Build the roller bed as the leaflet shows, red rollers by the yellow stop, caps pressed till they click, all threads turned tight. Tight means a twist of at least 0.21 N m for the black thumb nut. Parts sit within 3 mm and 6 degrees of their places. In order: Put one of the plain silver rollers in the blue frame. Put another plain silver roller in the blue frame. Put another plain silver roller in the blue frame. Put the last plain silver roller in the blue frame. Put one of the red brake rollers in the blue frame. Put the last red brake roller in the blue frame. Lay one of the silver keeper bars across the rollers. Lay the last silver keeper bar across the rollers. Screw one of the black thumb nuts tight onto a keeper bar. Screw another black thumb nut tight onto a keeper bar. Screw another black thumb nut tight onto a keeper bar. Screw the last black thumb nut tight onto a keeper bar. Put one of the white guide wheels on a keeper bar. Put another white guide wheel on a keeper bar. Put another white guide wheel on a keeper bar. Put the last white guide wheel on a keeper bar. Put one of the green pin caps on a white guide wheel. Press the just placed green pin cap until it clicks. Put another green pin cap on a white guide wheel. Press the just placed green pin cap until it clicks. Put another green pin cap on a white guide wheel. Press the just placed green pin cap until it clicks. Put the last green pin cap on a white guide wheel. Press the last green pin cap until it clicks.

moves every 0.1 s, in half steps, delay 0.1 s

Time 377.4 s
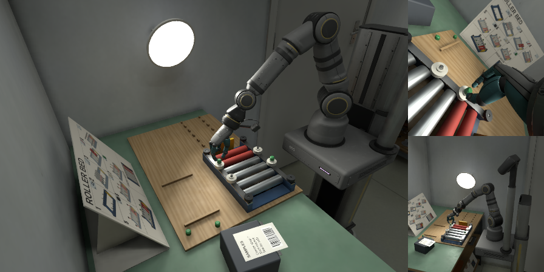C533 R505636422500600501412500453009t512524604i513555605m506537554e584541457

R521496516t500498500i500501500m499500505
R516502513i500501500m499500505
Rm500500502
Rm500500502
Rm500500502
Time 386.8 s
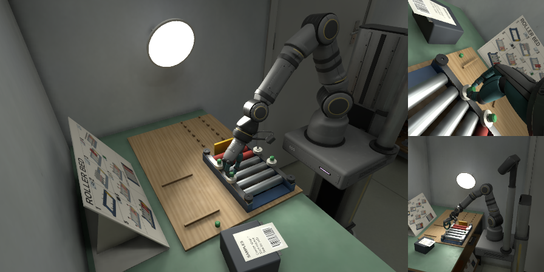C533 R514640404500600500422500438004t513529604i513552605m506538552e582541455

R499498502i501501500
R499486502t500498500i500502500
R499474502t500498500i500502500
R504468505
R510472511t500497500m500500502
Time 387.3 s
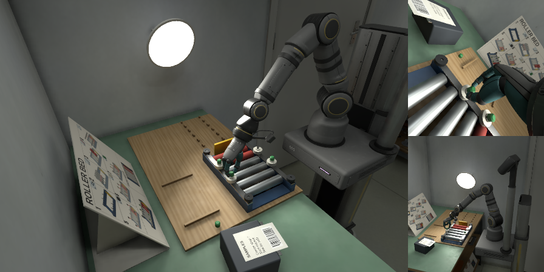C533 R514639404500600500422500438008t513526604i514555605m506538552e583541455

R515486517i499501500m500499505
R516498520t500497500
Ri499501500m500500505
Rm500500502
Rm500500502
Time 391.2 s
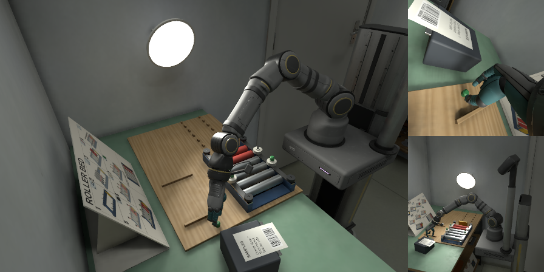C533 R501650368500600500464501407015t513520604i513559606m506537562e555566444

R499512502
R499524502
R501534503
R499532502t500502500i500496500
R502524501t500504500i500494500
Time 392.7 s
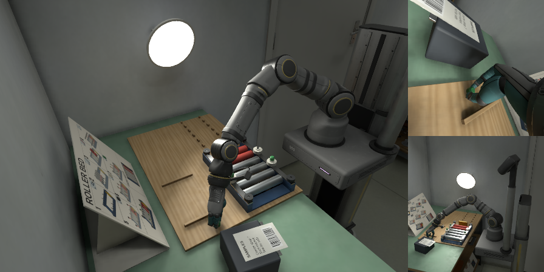C533 R500655368500600500464500407005t513526604i513549606m506537560e553569443

R519414536500490500500
R536414566500482500500m500500497
R550430592500476500500
R561450611500472500500m500500498
R568464620500470500500
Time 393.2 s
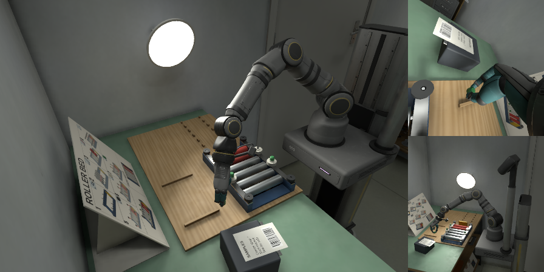C533 R506641378500600500472500404004t513526604i513549606m506537556e558559453

R568468623501468498500m500500498
R569472626501468498500
R569472626501468498500
R569472626501468498500m500501498
R570472624499468497500e581474567
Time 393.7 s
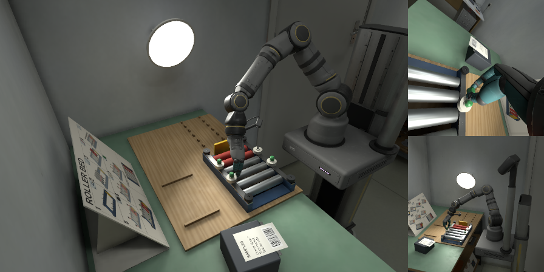C533 R520634403499600500493500400004t513526604i513549606m506537554e570552473

R570472624499468497500
R570474624499468497500
R569474626501466498500
R567488622501466498500
R563512612501466498500
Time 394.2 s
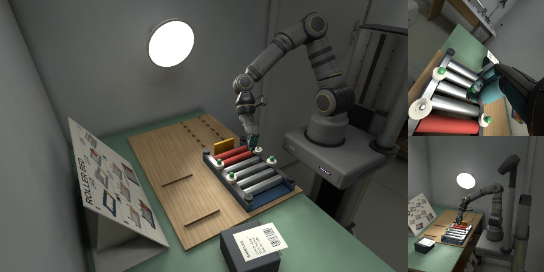C533 R533629427499600500514500401005t513526604i513549606m506538553e587547484

R550536589499470497500
R532552557501476498500
R515548529501484498500
R508532510
R501516503
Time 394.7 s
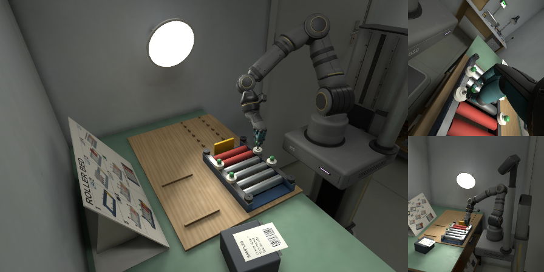C533 R541636441500600500531500405005t513526604i513549606m506538553e592549492

hold
hold
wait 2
R501502498
R501506498
R501510498
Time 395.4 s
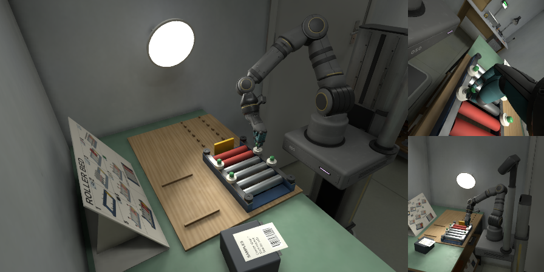C533 R541637441500600500532500405005t513526604i513549606m506538553e591550492

R498512499
R498514499
R500512500
R500508500
hold
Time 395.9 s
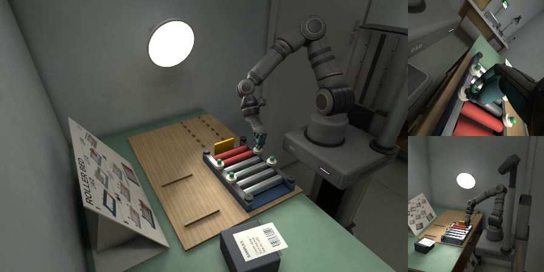C533 R542640441500600500532500405005t513526604i513549606m506538553e590551493

Rt502514495
hold
hold
Rt501507498i501492498
Rt500501500i500499500
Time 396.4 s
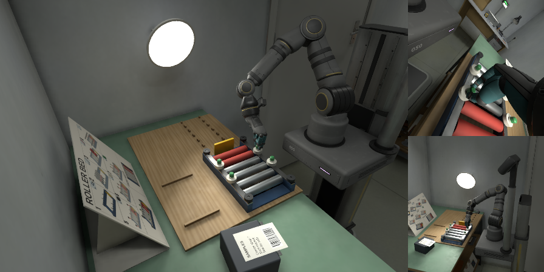C533 R542640441500600500532500405005t513526604i513549606m506538553e590551493

Rt500499500i500501500
R498498499t500498500i500501499
R498486499t500498500i500502499
R497474501t500497500i500502500
R495468508t500496500i499504500
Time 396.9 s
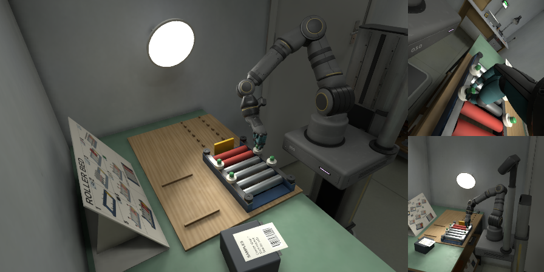C533 R542639441500600500532500405009t513524604i513552605m506538552e590551493

R492472516t500498500i499505500m500499502
R489486524t500500501i500504500m500500504
R488498526t500501500m500499504
Rm500498504
R493502510m499499505
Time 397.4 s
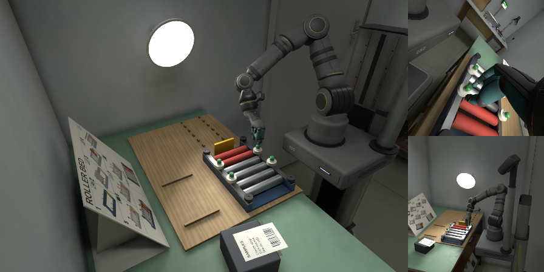C533 R540635444500600500532500405013t512521605i513557606m506538556e592550493

hold
Rm500501504
Rm500500502
Rm500500502
hold
R498502499
R498506499
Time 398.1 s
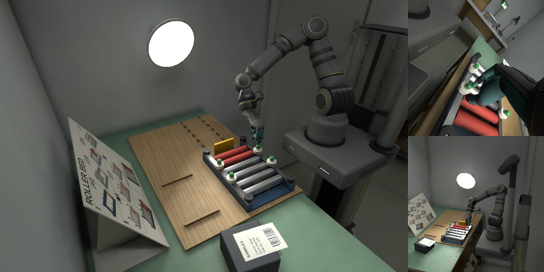C533 R540636446500600500532500405012t513522604i513557606m505536562e592550493

R498508499
R500510500
R500510500
R500512500
hold
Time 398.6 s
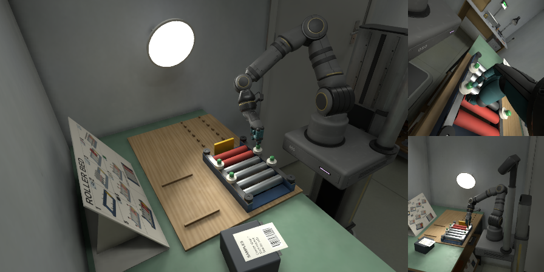C533 R540637446500600500532500405012t513522604i513557605m505536562e591551493

hold
R499510502
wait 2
R499490502
R499470502t500496500i500504500
R500456500t500491500i500511500
R498448499t500487500i500514500
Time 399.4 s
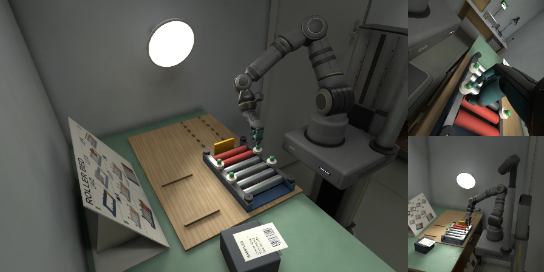C533 R540636446500600500532500405013t513521604i513558605m505536563e592551493

R498452499i500510500
R498454499
R500456500
R500454500
R500454500
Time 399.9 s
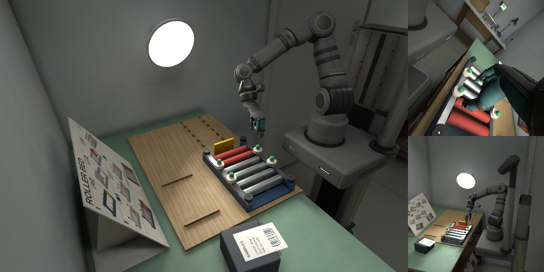C533 R540626446500600500532500405032t512509604i513571605m505536563e596547490

R498452499
R498452499
R498452499
R498452499
R500458500
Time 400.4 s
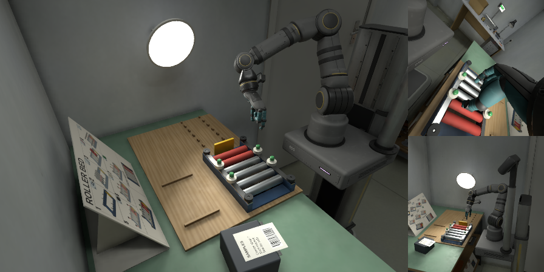C533 R539616446500600500532500405033t512508604i513571605m505536563e600545488

R500470500
R500484500
hold
hold
hold
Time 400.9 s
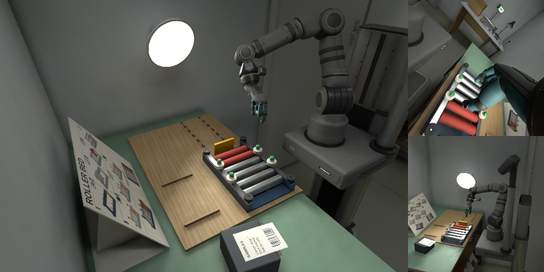C533 R540611446500600500532500405033t512508604i513571605m505536563e602545488

hold
hold
hold
hold
hold
